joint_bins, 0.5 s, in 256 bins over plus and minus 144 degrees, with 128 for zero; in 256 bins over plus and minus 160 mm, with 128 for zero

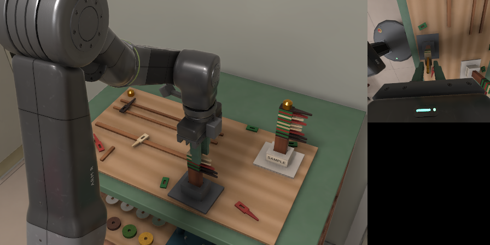R joints 5 25 98 0 57 99, 466 -101 976, 0 0 -100, 97 -25 0, 24. Torso joints 447. Base. Camera -165 -300 1655, 70 26 -66, 31 -95 -4

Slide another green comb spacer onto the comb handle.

130 124 123 128 137 126 57 128 128 128 128
